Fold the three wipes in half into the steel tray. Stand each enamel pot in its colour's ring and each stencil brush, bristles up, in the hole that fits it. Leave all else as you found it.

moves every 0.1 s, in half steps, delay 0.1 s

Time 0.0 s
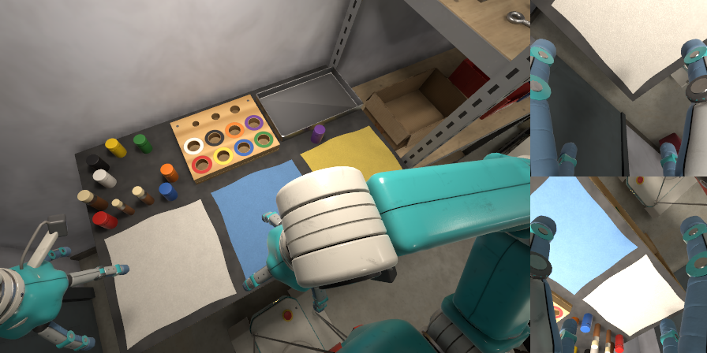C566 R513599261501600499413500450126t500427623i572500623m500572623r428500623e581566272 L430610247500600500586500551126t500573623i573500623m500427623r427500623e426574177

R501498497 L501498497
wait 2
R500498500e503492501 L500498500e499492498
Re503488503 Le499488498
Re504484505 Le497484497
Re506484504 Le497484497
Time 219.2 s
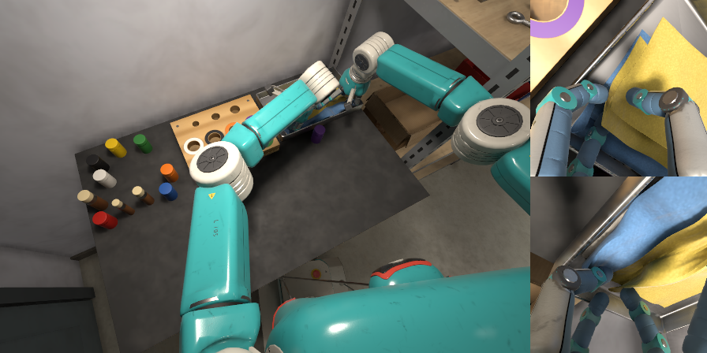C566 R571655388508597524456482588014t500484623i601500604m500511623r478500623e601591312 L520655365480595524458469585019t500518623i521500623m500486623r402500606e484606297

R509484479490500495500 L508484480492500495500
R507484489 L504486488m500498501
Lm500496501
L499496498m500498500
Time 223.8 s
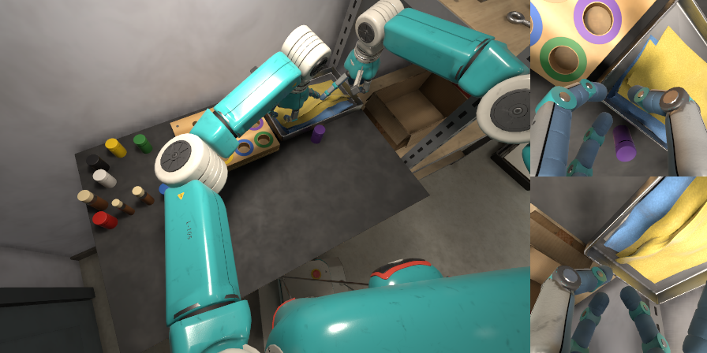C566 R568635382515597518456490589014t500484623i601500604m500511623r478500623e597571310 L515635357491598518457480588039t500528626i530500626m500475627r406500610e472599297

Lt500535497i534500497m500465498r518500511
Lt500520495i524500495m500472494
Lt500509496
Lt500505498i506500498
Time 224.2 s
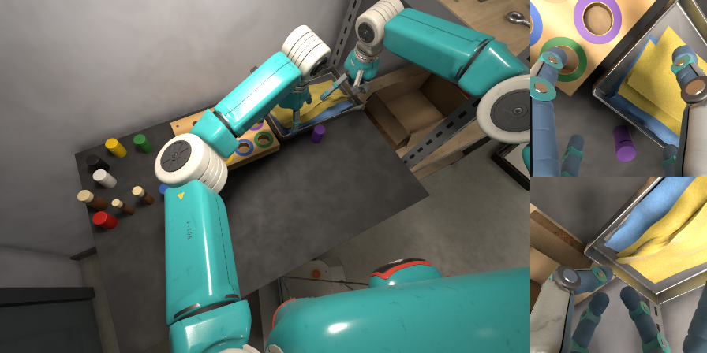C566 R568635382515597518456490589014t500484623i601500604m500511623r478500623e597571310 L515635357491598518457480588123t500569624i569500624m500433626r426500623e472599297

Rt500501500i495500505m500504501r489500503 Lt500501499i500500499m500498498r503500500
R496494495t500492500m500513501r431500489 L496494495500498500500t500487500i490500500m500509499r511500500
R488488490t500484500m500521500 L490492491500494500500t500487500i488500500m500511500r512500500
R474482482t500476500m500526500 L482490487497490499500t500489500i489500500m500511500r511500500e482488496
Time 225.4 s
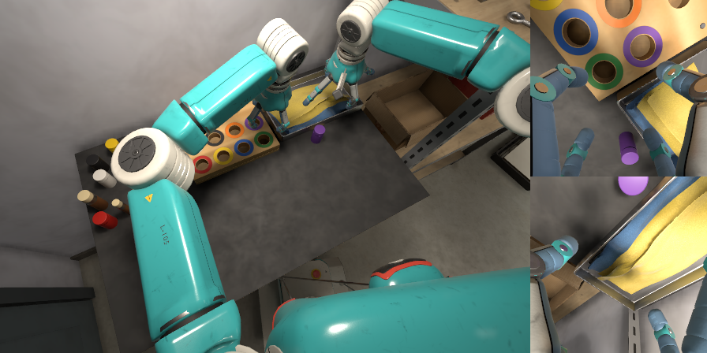C566 R551626366511599512457493590092t500447623i596500608m500552623r406500611e596560307 L503630349493599508432490573075t500548623i540500623m500459624r459500623e458590293

R490480433484500514500r497500497 L486494480496474495500t500491500i496500500m500505500r505500500e479494489
R494484432485502512500 L492494484496474495500t500499499i496500499m500504499r503500499e485484493
R496486433490502508500r498500498 L498494488496474495500t500496499i490500498m500511498r511500498e492490496
R499486434493500505500 L501498491496474495500t500495500i499500500m500501500r501500500e497498499
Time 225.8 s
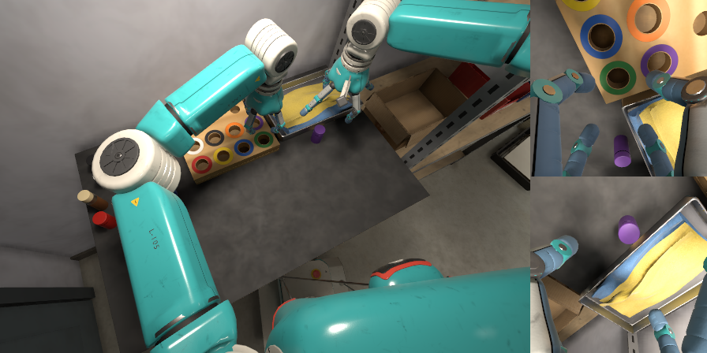C566 R549622352502600502458499591092t500447623i596500608m500552623r406500611e604549306 L501630345495600503419494558061t500541623i534500623m500466623r465500623e455588291

R501488434 L504500492499474496500t500495500
R503490433 L504502492499474496500t500496501
R505490434r498500498 L504502492499474496500t500498500
R507492433 L504502492499474496500m500499500
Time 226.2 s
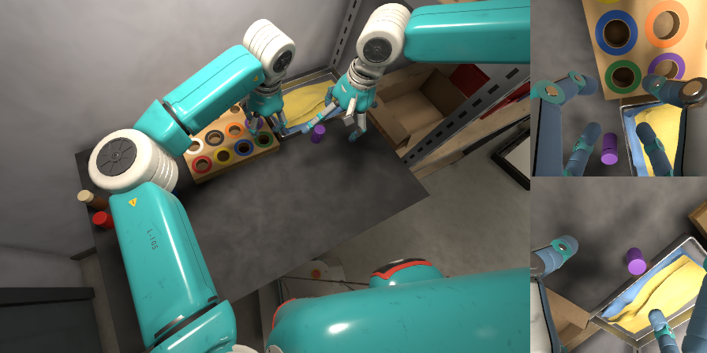C566 R549620336500600500458500591092t500447623i596500608m500552623r407500611e608540303 L501631343498600501408498538055t500535623i534500623m500466623r466500623e454588291

R507496433e509462478 L508502493499476496500
R507496433r498500498 L514500497499476498500
R508496435 L520500501500476500500
R510498441500500500500r498500498 L526502505500478500500
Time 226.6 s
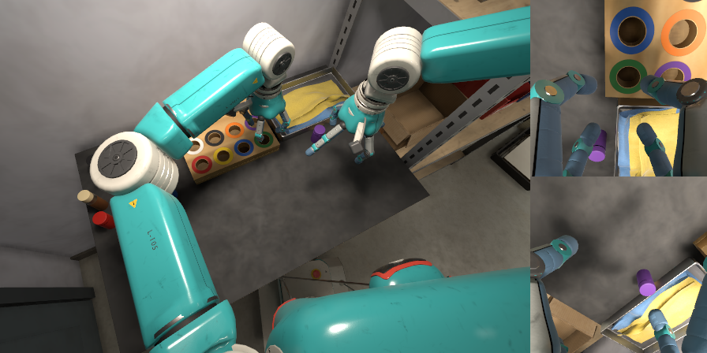C566 R550620323500600500458500591092t500447623i596500608m500552623r408500612e610532298 L503631343500600500402500522055t500534623i534500623m500466623r466500623e456589291

R510498447r495500496 L526502507500482500500
R507498457e499480481 L521500505500486500500
R503498469 L516498503500490500500
R504498482 L509498501500494500500
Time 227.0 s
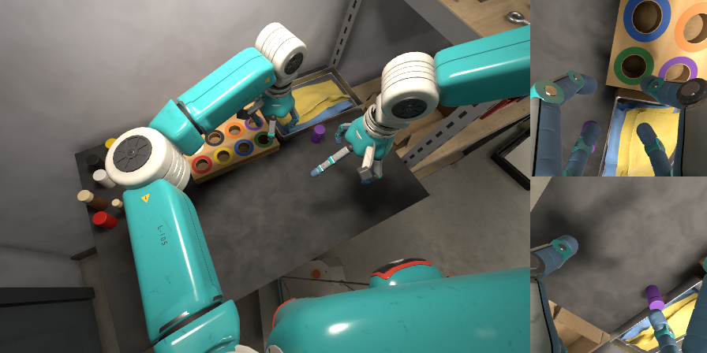C566 R552620312500600500458500591092t500447623i596500608m500552623r405500610e611528294 L509632344500600500400500509055t500534623i534500623m500466623r466500623e460590293

L504498500
hold
R499496498
hold
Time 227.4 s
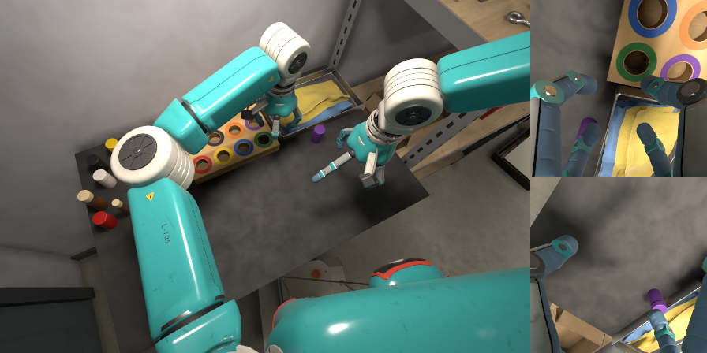C566 R552620311500600500458500591092t500447623i596500608m500552623r404500609e611528294 L509632345500600500400500508055t500534623i534500623m500466623r466500623e460590294

hold
R499498498
hold
R499498496
hold
R499498498
hold
B500500498
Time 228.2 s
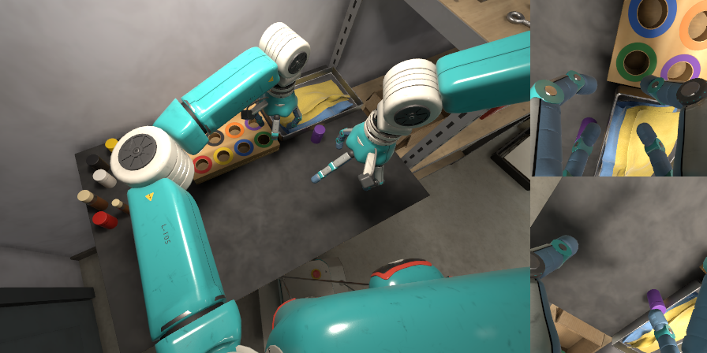C566 R551620311500600500458500591092t500447623i596500608m500552623r404500609e611528294 L509632345500600500400500508055t500534623i534500623m500466623r466500623e460590294

B500500490
B499500474
R503498497 L504496499 B498500458
B498498446
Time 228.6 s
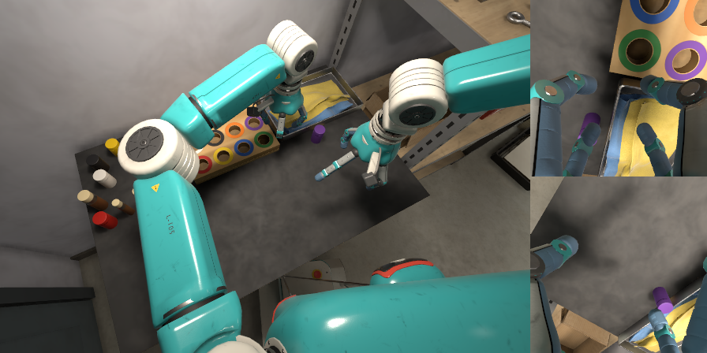C566 R559620311500600500466500594092t500447623i596500608m500552623r404500609e615528290 L520632348500600500401500517055t500534623i534500623m500466623r466500623e465590300

B498496438
R501498504 B498495433
B498493430
L502498499 B498490433
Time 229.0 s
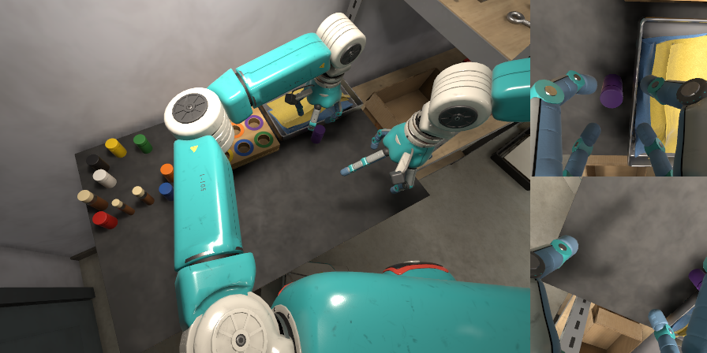C566 R573620310500600500483500599092t500447623i596500608m500552623r404500609e626528278 L541632353500600500406500533055t500534623i534500623m500466623r466500623e480590317

B498487439
L500498500 B499485448
B500483459
B500481477
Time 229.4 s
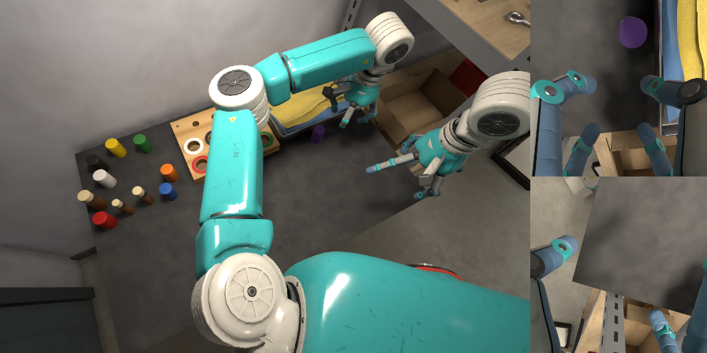C566 R585620307500600500499500600092t500447623i596500608m500552623r404500609e632528267 L561632355500600500412500548055t500534623i534500623m500466623r466500623e495590328

L497498499
hold
L497494497
R499498498
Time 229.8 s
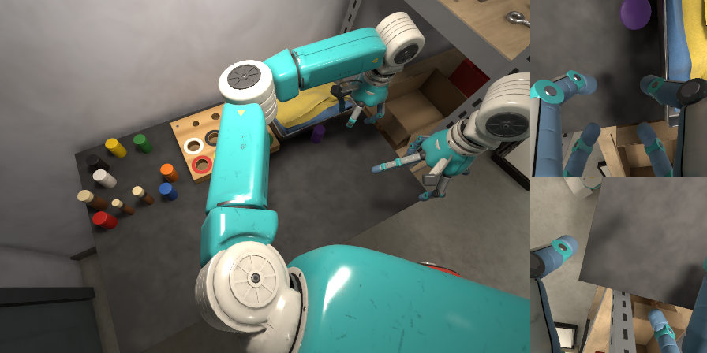C566 R586620306500600500500500600092t500447623i596500608m500552623r404500609e633528266 L562632355500600500413500549055t500534623i534500623m500466623r466500623e496590329

L500498500
hold
hold
hold
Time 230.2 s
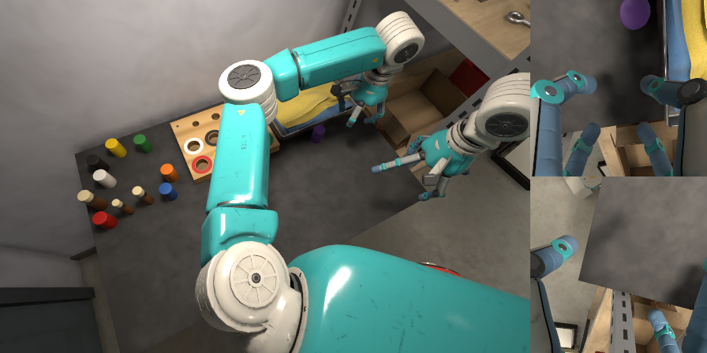C566 R586620307500600500500500600092t500447623i596500608m500552623r404500609e633528266 L562632355500600500413500549055t500534623i534500623m500466623r466500623e496590329

hold
Lt500499500i508500501m500503501r492500501 B500500500
hold
Li508500501m500503501r492500501
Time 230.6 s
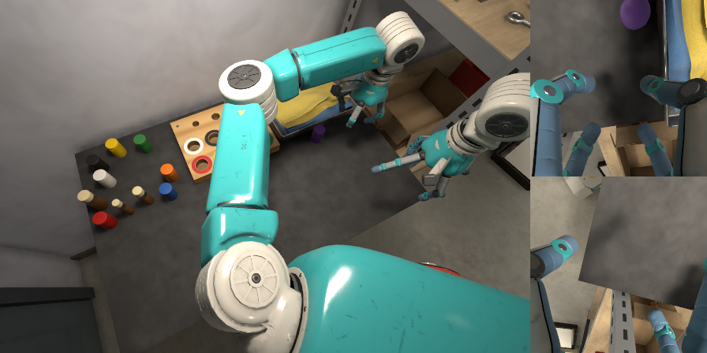C566 R586620307500600500500500600092t500447623i596500608m500552623r404500609e633528266 L562632355500600500413500549053t500534623i539500624m500467624r461500624e496590329

Li508500500m500503501r492500500
Li508500500m500503501r492500500
Li508500500m500503501r492500500
Li508500500m500503501r492500500
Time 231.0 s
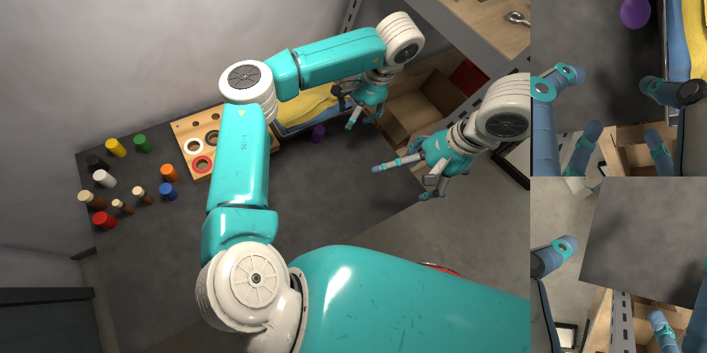C566 R586620307500600500500500600092t500447623i596500608m500552623r404500609e633528266 L562632355500600500413500549049t500533623i547500624m500470625r452500624e496590329

Li508500499m500504500r492500499
Li508500499m500505500r492500499
Li508500499m500505499r492500499
Li508500499m500505499r492500499
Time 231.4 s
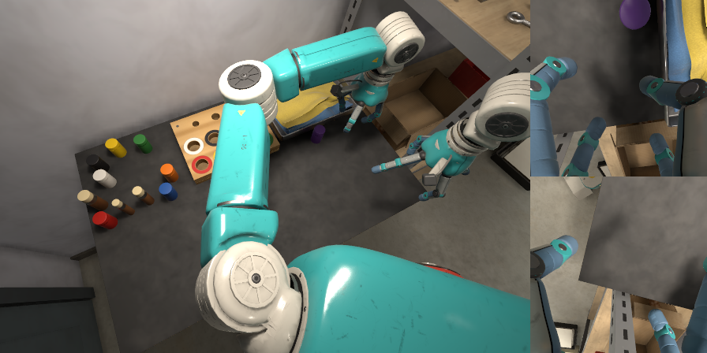C566 R586620307500600500500500600092t500447623i596500608m500552623r404500609e633528266 L562632355500600500413500549045t500533623i556500624m500475625r443500624e496590329

Li508500498m500505499r492500498
Li508500498m500505499r492500498
L497496503500502500500i508500498m500505499r492500498
L495498510502506499500i508500498m500505499r492500498
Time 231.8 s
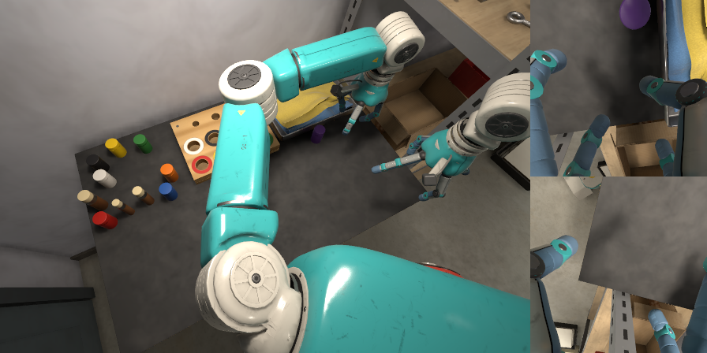C566 R586620307500600500500500600092t500447623i596500608m500552623r404500609e633528266 L561632356500600500413500550039t500533623i567500622m500481624r433500622e496590329

L494498517502510499500i508500497m500505499r492500497
L491498522501514497500i508500497m500505499r492500497
L490498529503516497500i508500497r492500497
L487500535504518499500i508500497r492500497
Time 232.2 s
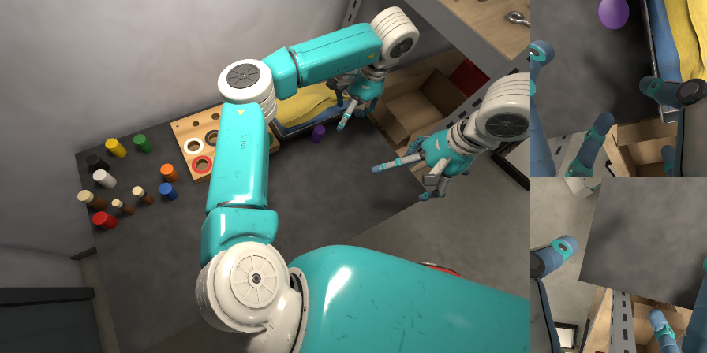C566 R586620307500600500500500600092t500447623i596500608m500552623r404500609e633528266 L560632361501600501418500558034t500533623i575500619m500486623r425500619e495589329

L487502535504520499500i507500496r493500496
L489502534503520497500i507500496r493500496
L489502534505518496500i506500497r493500496
L489504534506518498500r496500498
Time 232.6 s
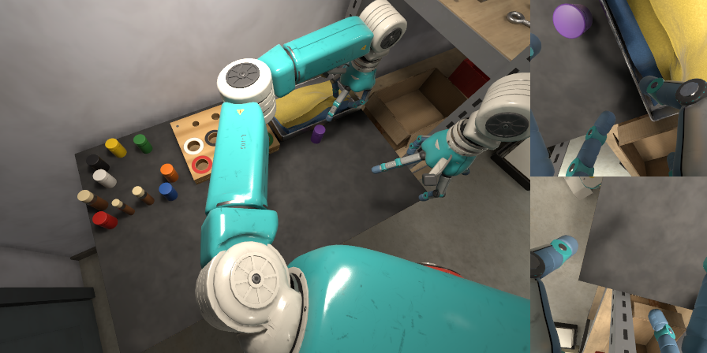C566 R586620307500600500500500600092t500447623i596500608m500552623r404500609e633528266 L558634369504600503428501569033t500533623i583500615m500486623r417500615e495589329

L487504535504520499500i503500499r497500499
L491504533503520497500i503500499r498500499
L491510533503518497500i503500499r498500499
L488516532503518497500i503500499r497500499
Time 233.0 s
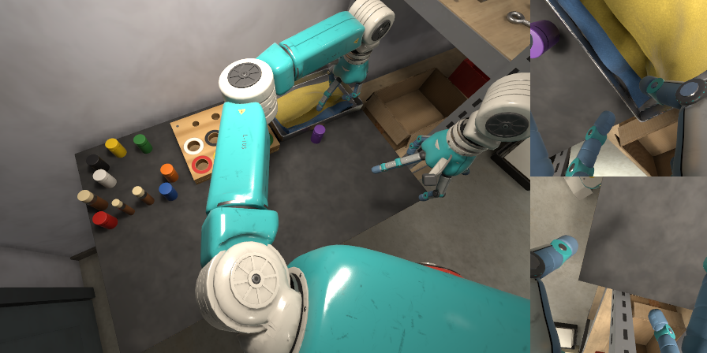C566 R586620307500600500500500600092t500447623i596500608m500552623r404500609e633528266 L555636377506600505439500579033t500533623i587500613m500486623r414500613e496589329

L489522534503518497500i503500498
L491524533503518497500i503500498r498500499
L492524529503518497500i503500498r497500498
L493522526503516497500r497500498
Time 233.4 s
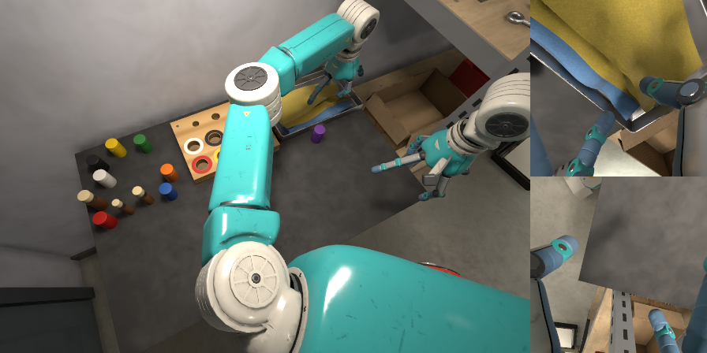C566 R586620307500600500500500600092t500447623i596500608m500552623r404500609e633528266 L553641384509599505450500587033t500533623i590500612m500486623r411500612e499591329

L494518519502510499500i502500499
L498512511502506499500i502500499r498500499
L498504505502504499500i502500499r498500499
Li502500499r498500499
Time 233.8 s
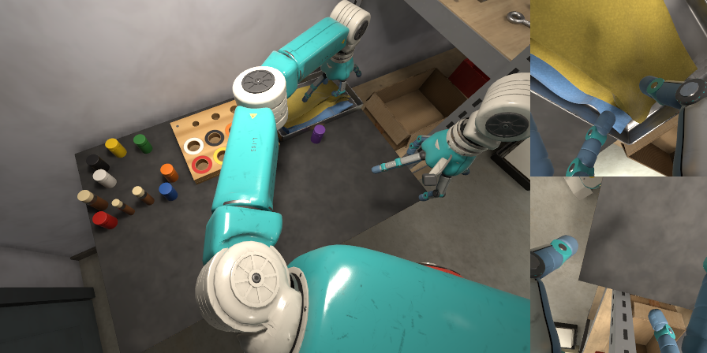C566 R586620307500600500500500600092t500447623i596500608m500552623r404500609e633528266 L553645387511599505456500590033t500533623i592500610m500486623r408500610e501592328

Li502500498r498500498
Li503500498r498500498
Lr498500498
L499500498r498500498
L500506496i502500498
L500514494i502500498r498500499
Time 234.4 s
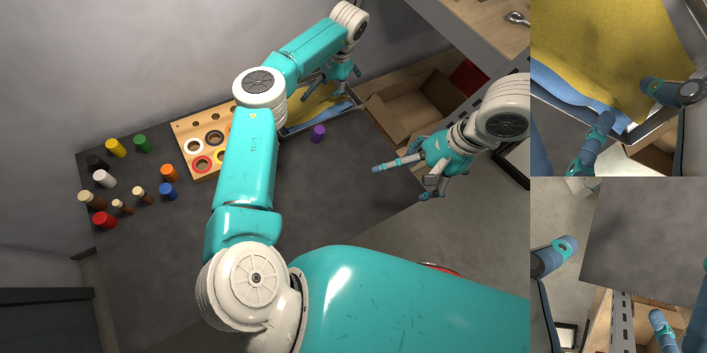C566 R586620307500600500500500600092t500447623i596500608m500552623r404500609e633528266 L552645387511599506456500590033t500533623i596500608m500486623r408500610e501593328

L499520492
L498524494
L499528496r498500498
L500528496r497500498
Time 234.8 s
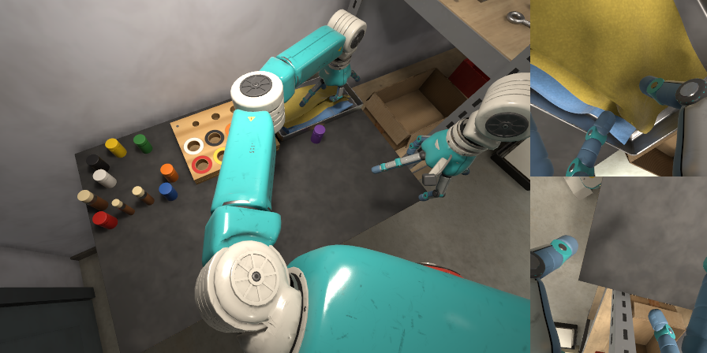C566 R586620307500600500500500600092t500447623i596500608m500552623r404500609e633528266 L552651386511599506456500590033t500533623i596500608m500486623r405500609e500596328

L500522496
L501516497r498500498
L499510498r499500499
L499504498
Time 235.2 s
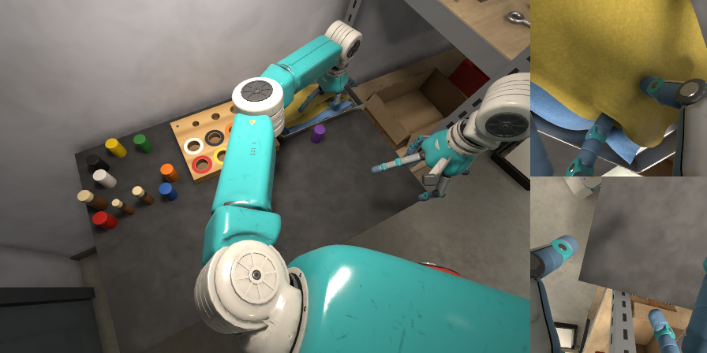C566 R586620307500600500500500600092t500447623i596500608m500552623r404500609e633528266 L552656386511599506456500590033t500533623i596500608m500487623r403500607e501598328

hold
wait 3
L499498498
L499500498
L500502500
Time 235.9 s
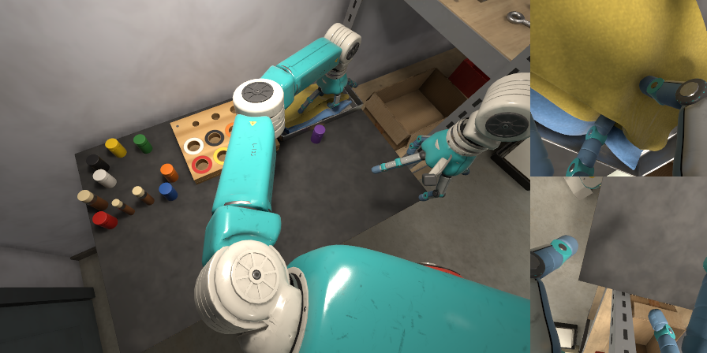C566 R586620307500600500500500600092t500447623i596500608m500552623r404500609e633528266 L552657386511599506456500590033t500533623i596500608m500487623r402500606e501598328

L500502500
L501502497
L501502497
L499502498
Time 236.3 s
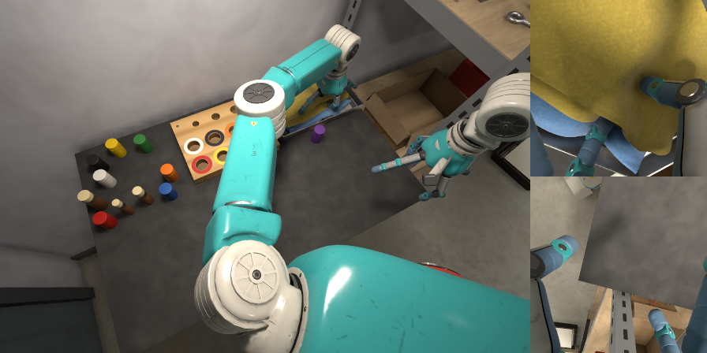C566 R586620307500600500500500600092t500447623i596500608m500552623r404500609e633528266 L553658386510599506456500590032t500533623i596500608m500487623r402500606e501599327

hold
hold
L500502500498500501500
hold
hold
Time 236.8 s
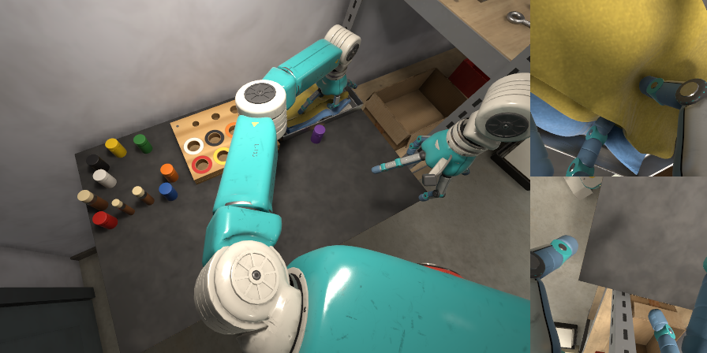C566 R586620307500600500500500600092t500447623i596500608m500552623r404500609e633528266 L553658386510599505456500590032t500533623i596500608m500487623r402500606e502599327

hold
hold
L499502498503500501500
L499502496508500504500
L499504498
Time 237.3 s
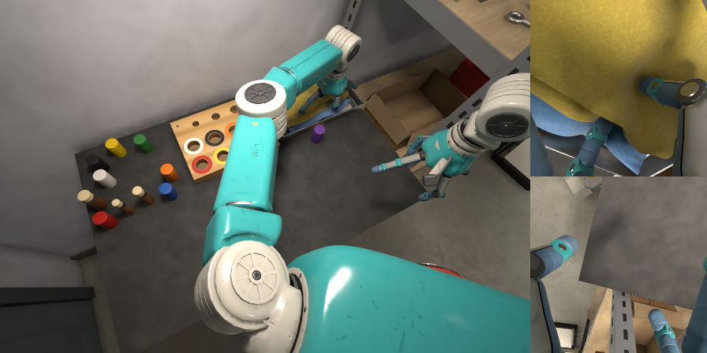C566 R586620307500600500500500600092t500447623i596500608m500552623r404500609e633528266 L553658386509599508456497590032t500533623i596500608m500488622r402500606e501599327

hold
hold
hold
L499504498
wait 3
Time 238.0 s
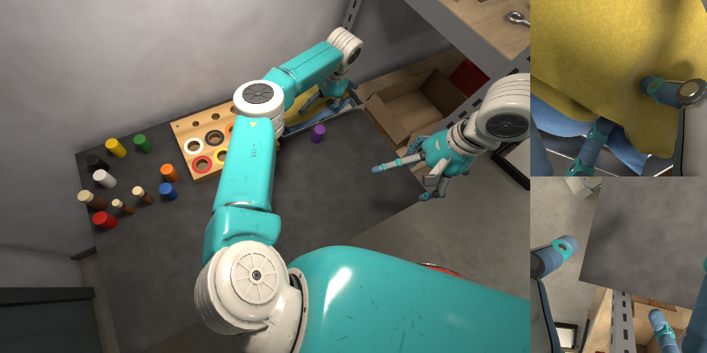C566 R586620307500600500500500600092t500447623i596500608m500552623r404500609e633528266 L553658386509599509456496590031t500533623i596500608m500489622r402500606e501599327

hold
hold
hold
L498504501497500499500
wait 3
